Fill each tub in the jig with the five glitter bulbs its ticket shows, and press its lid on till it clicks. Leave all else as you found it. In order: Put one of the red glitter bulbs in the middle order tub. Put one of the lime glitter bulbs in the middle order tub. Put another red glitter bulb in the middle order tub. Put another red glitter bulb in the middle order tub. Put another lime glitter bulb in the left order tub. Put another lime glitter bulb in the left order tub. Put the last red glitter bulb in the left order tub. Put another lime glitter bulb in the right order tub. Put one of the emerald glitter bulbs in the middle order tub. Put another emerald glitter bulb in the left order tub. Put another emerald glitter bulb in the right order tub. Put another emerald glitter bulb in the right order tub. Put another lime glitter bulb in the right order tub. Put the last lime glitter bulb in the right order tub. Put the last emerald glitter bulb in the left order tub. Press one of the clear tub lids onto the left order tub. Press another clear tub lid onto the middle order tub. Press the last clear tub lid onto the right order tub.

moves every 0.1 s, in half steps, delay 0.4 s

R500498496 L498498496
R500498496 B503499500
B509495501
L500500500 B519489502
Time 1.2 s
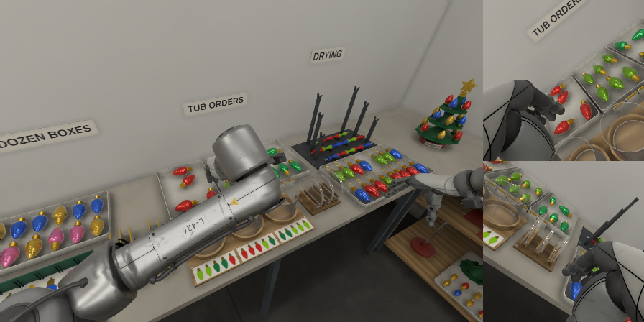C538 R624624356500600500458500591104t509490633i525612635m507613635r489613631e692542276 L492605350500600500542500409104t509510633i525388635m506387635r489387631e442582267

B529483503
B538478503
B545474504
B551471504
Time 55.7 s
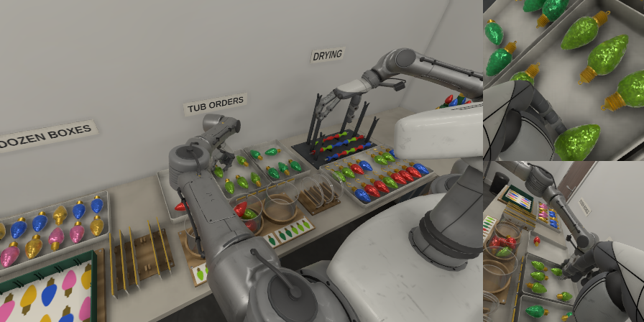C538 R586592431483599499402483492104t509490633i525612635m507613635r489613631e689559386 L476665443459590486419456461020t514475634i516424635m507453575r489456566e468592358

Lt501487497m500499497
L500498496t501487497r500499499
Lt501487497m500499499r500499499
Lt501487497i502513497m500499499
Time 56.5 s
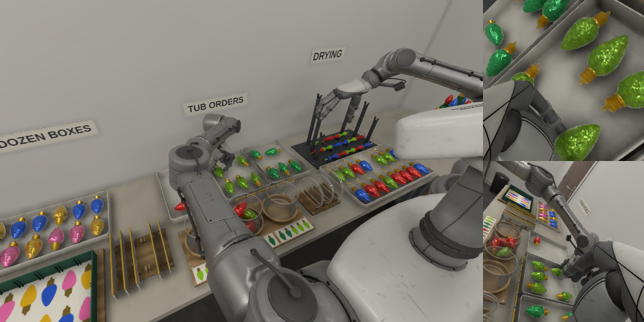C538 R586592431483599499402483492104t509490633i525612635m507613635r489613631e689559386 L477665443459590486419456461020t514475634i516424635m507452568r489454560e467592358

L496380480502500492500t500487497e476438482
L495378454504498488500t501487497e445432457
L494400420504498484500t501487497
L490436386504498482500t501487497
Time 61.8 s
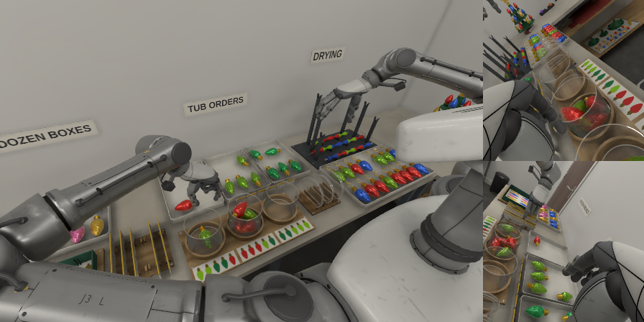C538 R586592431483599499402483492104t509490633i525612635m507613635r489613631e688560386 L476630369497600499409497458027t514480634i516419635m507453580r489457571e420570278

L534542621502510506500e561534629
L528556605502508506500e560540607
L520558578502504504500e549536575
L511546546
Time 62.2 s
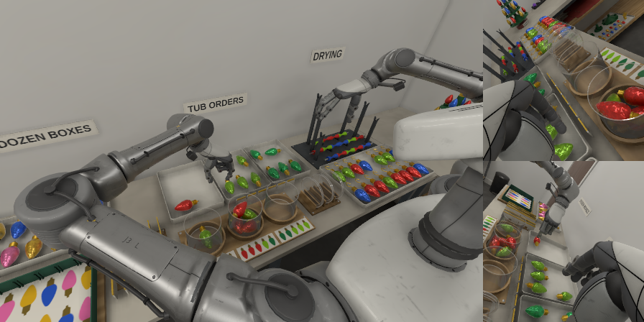C538 R586592431483599499402483492104t509490633i525612635m507613635r489613631e688560386 L483633397492600496407491465027t514480634i516419635m507453580r489457571e426576310

L504524518
hold
hold
hold
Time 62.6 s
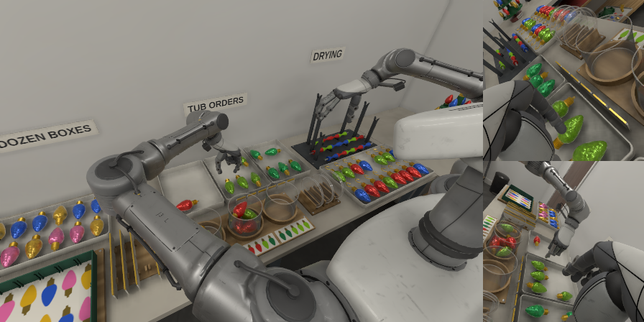C538 R586592432483599499402483492104t509490633i525612635m507613635r489613631e689560386 L489644417489599495405488470027t514480634i516419635m507453580r489457571e438582332

hold
hold
L498500498
hold
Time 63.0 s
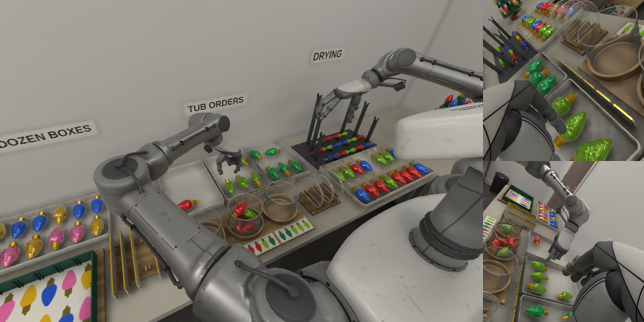C538 R586592431483599499402483492104t509490633i525612635m507613635r489613631e689559386 L489646418489599496406488469027t514480634i516419635m507453580r489457571e439584334

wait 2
L498526498504502492500t500501500i500499500
L496554498506502482500
L496572496504502482500
L496570498504500488500
L500558498
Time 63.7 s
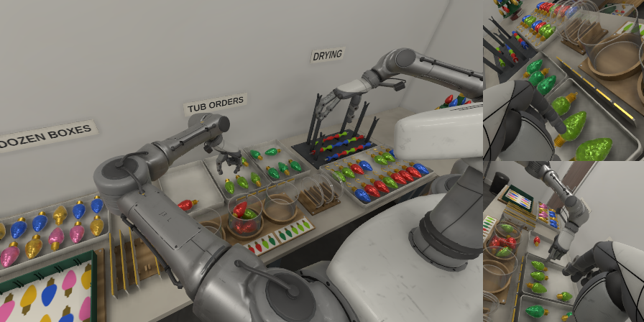C538 R586592431483599499402483492104t509490633i525612635m507613635r489613631e689559386 L489646418489599496406488469027t514480634i516419635m507453580r489457571e439584334

L500542498502500498500e506522506
L500522496e504508504
Le504508504
hold
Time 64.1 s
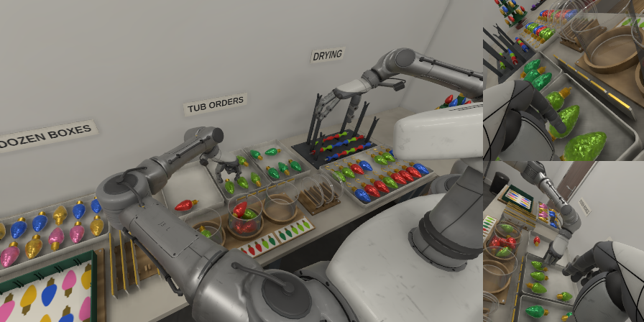C538 R586592431483599499402483492104t509490633i525612635m507613635r489613631e689559386 L489659419499600499404499470028t514480634i516418635m507453580r489457571e438595332

Lt500502500
Lt500499500i500501500
Lt501496500i500504500
hold
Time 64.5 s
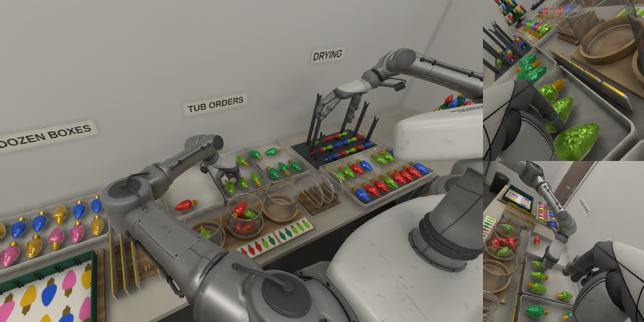C538 R587592432483599499402483492104t509490633i525612635m507613635r489613631e689560386 L489664419500600500404500470027t514479634i516418635m507453580r489457571e438598332

Lt501496500i500504500
Lt501497500i500504500
Lt500499500i500502500
Lt500494499i500507499m500500498r500499498
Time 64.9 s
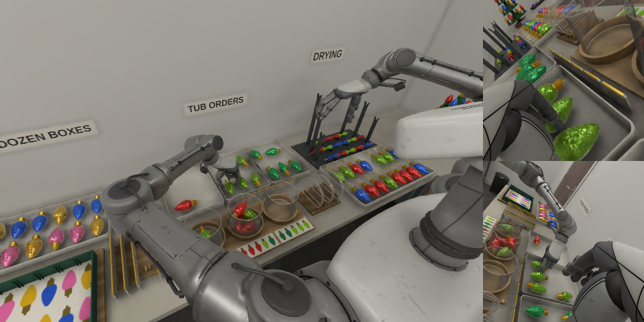C538 R586592431483599499402483492104t509490633i525612635m507613635r489613631e689559386 L489665419500600500404500470026t514478634i516419635m507453580r489457571e438598332

Lt501489498i501511498m500500496r500500497
Lt500488497i501512497r500500497
Lt501486497i502513497m500500497r500500497
Lt501487497m500500497r500500497
Lt501487498m500500497r500500497
Lt501487497m500500497r500500497
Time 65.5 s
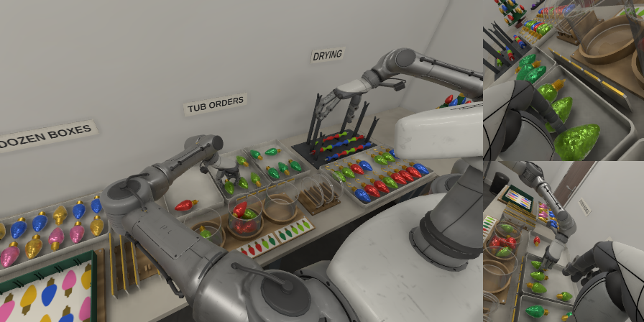C538 R586592431483599499402483492104t509490633i525612635m507613635r489613631e689559386 L489665419500600500404500470021t514475634i516423635m507453578r489456570e438599332

L500496498t501487497m500500497r500499497
L500474498t501487497m500500497r500499497
L500446498t501487497m500500497r500499497
L498412496t501487497m500499497r500499498e496452500
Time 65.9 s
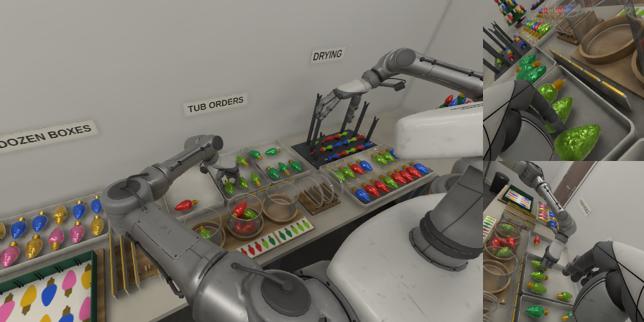C538 R586592431483599499402483492104t509490633i525612635m507613635r489613631e689559386 L489665419500600500404500470020t514475634i517424635m507453574r489456566e438599332

L498390492t501487497r500499498e494440498
L494380476t501487497r500498499e486438480
L487386452t501487497m500499499e477440464
L476414420t501487497
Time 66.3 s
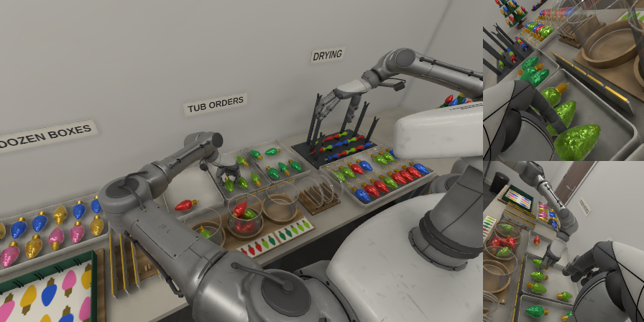C538 R586592432483599499402483492104t509490633i525612635m507613635r489613631e689559386 L489660419500600500404500470020t514474634i517424635m507453570r489455562e438596332

L468448391t501487497
L464476375498498498500t501487497
L465490369t501487497e454484383
L465496369t501487497e462480377
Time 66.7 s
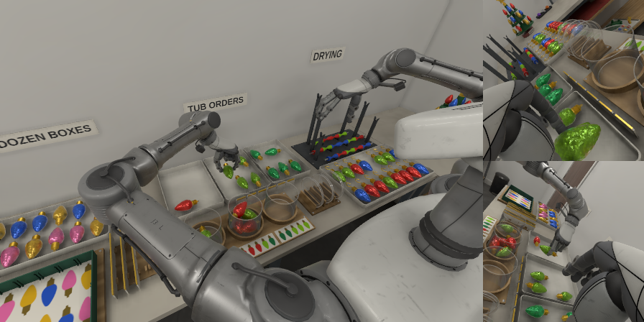C538 R587592432483599499402483492104t509490633i525612635m507613635r489613631e689560386 L488637414500600501405500470020t514474634i517424635m507452568r489453560e434583327

L465496369t501487497e472478377
L465498369t501487497
L464502373t501487497
L472522397t501487497
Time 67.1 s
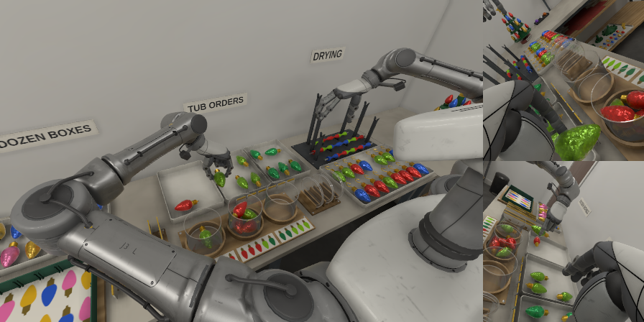C538 R586592431483599499402483492104t509490633i525612635m507613635r489613631e689560386 L481630391500600501405500469021t514474634i517424635m507451568r489453560e424577305

L479544426498500500500t501487497
L489556460496500504500t501487497
L494556484496500508500t501487497
L498554496494500516500t501487497
